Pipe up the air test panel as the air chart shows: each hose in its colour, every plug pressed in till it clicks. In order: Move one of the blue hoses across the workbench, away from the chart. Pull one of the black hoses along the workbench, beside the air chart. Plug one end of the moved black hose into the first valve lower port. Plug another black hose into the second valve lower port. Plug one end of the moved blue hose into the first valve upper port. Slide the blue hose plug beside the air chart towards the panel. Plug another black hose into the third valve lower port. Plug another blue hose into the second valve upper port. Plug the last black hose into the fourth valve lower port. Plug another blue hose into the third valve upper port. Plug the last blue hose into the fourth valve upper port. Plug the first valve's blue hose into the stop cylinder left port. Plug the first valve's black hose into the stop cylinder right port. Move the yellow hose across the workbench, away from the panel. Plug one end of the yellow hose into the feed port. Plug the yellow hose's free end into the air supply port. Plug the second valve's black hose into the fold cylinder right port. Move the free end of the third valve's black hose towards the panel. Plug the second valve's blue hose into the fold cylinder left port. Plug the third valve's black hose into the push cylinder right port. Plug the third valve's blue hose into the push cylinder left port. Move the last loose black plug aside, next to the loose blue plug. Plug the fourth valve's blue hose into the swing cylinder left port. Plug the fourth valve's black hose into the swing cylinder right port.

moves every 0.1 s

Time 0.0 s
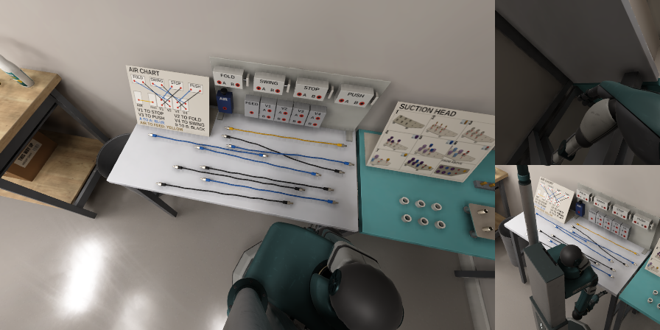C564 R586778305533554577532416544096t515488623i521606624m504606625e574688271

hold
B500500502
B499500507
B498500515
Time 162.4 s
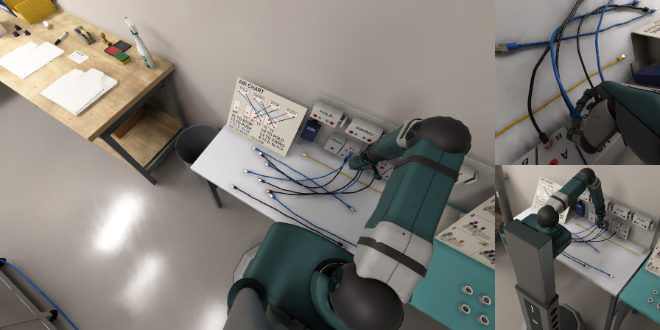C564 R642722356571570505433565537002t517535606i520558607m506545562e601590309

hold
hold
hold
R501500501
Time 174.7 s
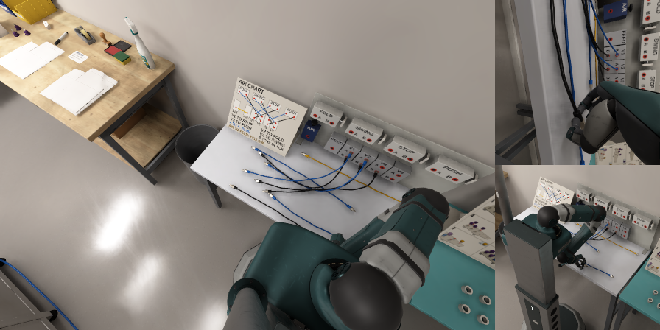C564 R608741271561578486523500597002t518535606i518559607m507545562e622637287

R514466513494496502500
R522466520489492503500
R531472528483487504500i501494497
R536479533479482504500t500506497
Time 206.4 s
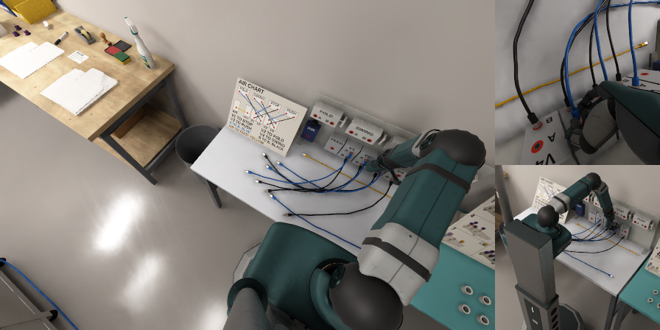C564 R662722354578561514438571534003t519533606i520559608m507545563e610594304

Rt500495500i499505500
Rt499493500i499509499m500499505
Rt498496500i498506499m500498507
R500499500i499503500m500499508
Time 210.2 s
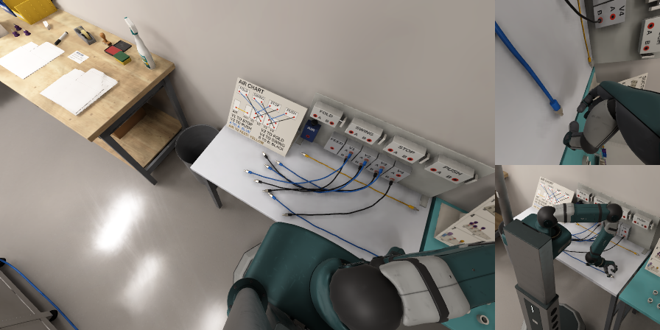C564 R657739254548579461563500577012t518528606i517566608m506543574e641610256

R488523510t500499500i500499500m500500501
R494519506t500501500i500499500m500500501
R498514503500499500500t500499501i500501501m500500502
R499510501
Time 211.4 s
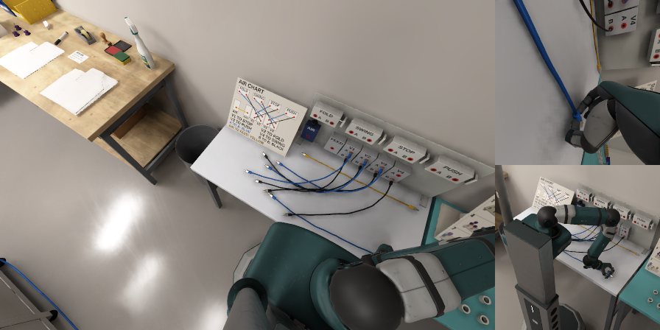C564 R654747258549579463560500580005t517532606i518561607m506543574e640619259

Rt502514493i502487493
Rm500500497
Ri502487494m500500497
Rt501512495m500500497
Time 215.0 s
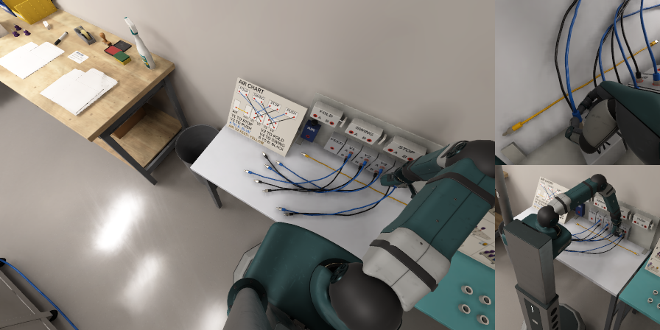C564 R673722334575566501438571534002t520535606i518558608m506545563e618591295

R503504507500499500500t501506497i501494497
hold
Rt500507497
hold
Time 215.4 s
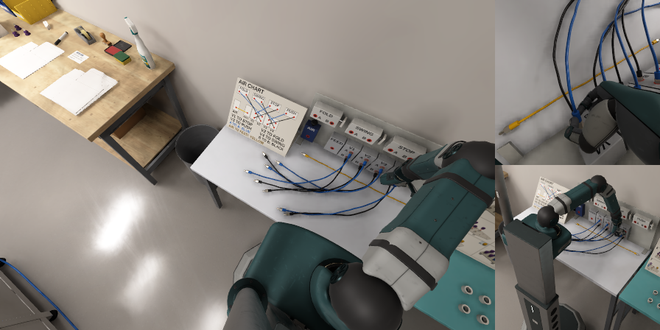C564 R673722336576566502438571534002t520534606i518558608m507545562e618593296

hold
R501500501500499499500
R502500503501497498500
R502500504500495497500
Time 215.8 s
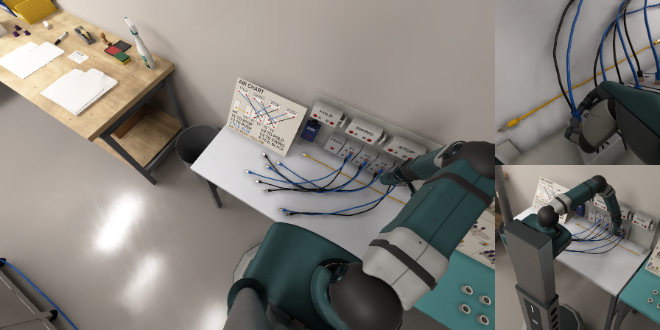C564 R674722337577564504438572533002t520534606i518558608m507545562e618593296

R502500504500494497500
R502500504500495497500
R503500504500495497500
R503499505500496498500
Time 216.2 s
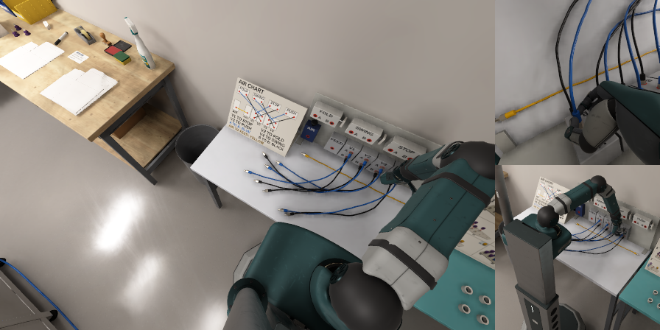C564 R675722339579561510439574528002t520535606i518558608m507545562e618593296

R503499505
R502500504t499507497m500500501
R503500504
R503500504
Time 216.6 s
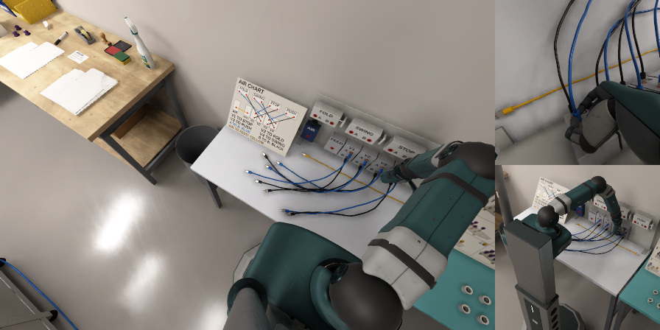C564 R676722341579561511439574527002t519535606i518559608m506545563e618594297

R503500505i501493496
R503500505t500508496i502491495
R504499506t500510496i502490495
R504499505t499511495i502489494
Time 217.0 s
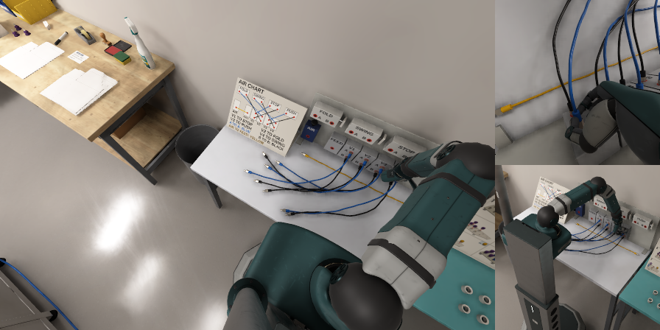C564 R677722342578561511439574527002t520535606i519558607m506545563e618596297

R500500500500500500500t499513494i502487493
R500500499i503487492
Rt500513493
Ri501487492
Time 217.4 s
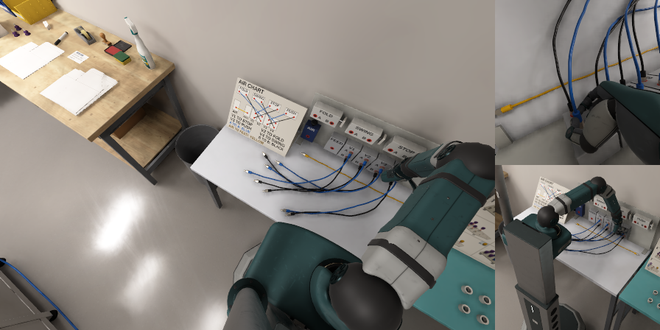C564 R677722342578561511439574527002t519535606i518558607m506545563e617595297

hold
hold
R501498501
R502498503t499508496i501491495m500500499
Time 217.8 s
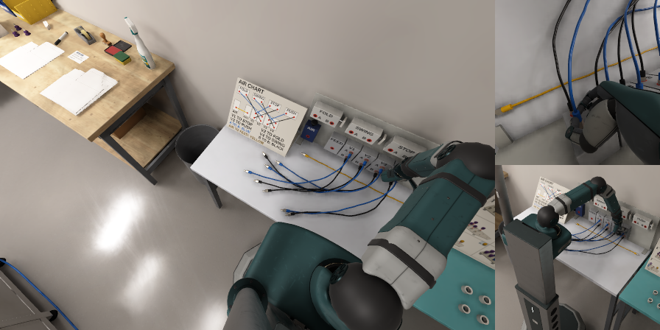C564 R677722342578561511438574527002t519535606i519558608m506545563e618595297

R504497504t499506497i501492496
R504497505t499508496i501491495
R505497506t499510495i502489494
R506498507t499511495i502488493m500500501
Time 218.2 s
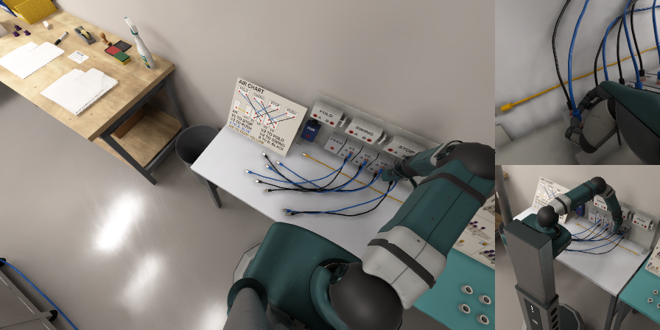C564 R677722343578561511438574527002t520535606i520558607m507545562e618596297

R506498508t499513494i502487492
R506499508t499514493i501486491
hold
R505498506
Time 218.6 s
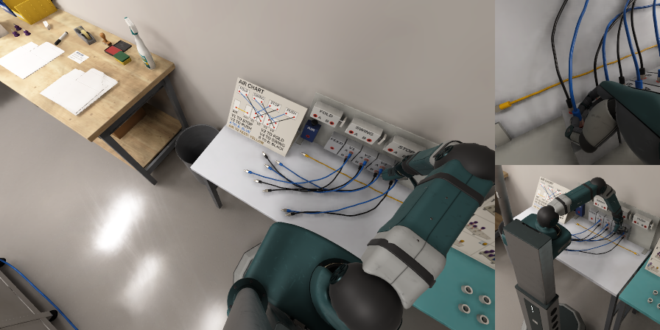C564 R678722344578561511438574527001t520536606i518559607m506545563e618597297

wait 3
R505497506
hold
R506497507501500499500
hold
Ri503486492
hold
hold
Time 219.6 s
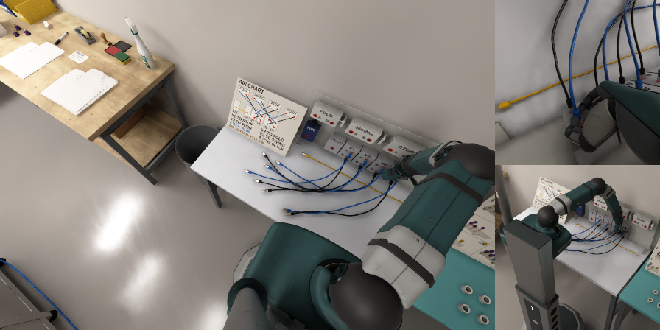C564 R678722344578561511438574527001t521536606i518559607m506545563e618597298

R503498504
R501499501
R500500499
R498500497t499510494i502489494
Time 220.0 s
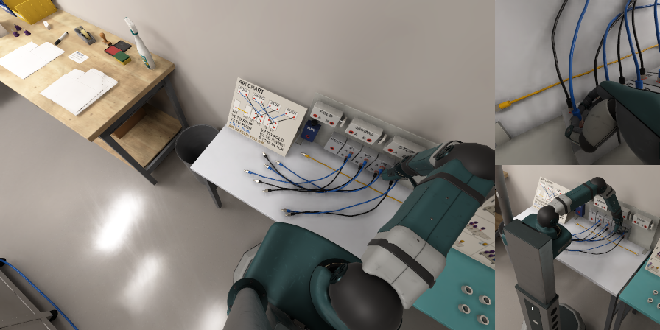C564 R678722343579561511439574527001t520536606i518559608m506545563e617596297

Rt500504498i501496498
Rt501499500i500501500
Rt501497500i500503500
Rt500496499i499505499
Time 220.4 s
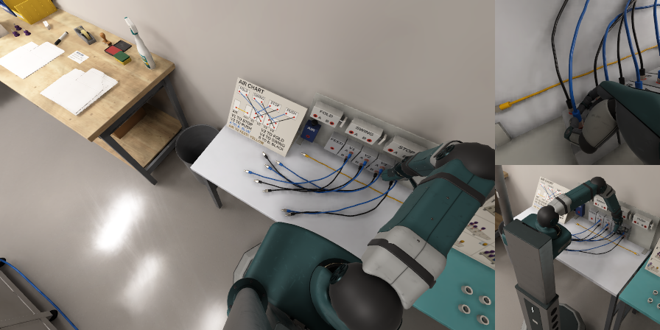C564 R677722343579561511439574527005t520533606i518561608m506545563e617596297

Rt499493501i499507500m500499505
Rt497494501i499505500m500498507
Ri500502500m500498508
R500500499t498499500m500500506
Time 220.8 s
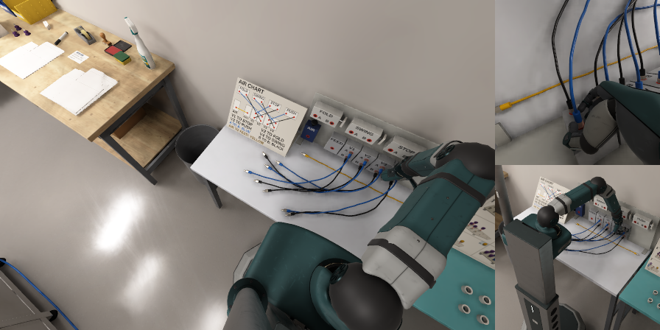C564 R677722343579561511439574527013t518527607i517567608m506543571e617596297

R498499497m500500504
R495496494
R490490489
R485483484m500500501
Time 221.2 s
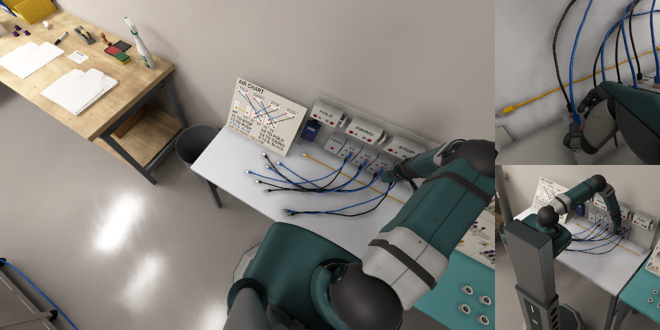C564 R674719339579561511439574527013t517527607i518567607m506543574e617592296

R479478483501503501500
R472477485503506502500
R462484492506512503500
R452493499509517505500
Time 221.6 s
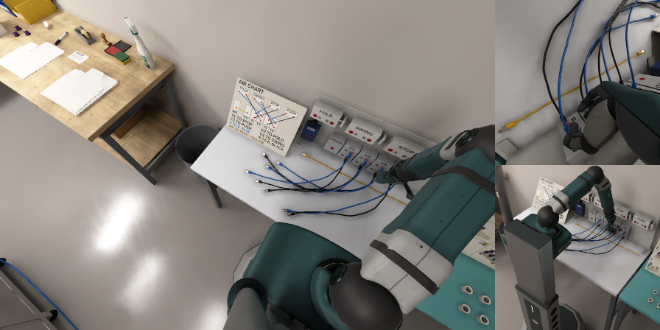C564 R660711334578562505441570540013t517527607i518567607m506543574e612579295

R445502505511521507500
R442507508513523509500
R441509510514523510500
R441510510514522511500
